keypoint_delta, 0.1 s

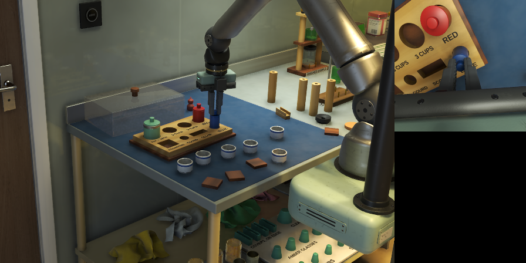R 71 657 1730, 0 100 0, 94 0 35, 12. Camera 738, 1 39 92, 100 -3 0

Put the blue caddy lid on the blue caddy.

R500508499512500504490500496
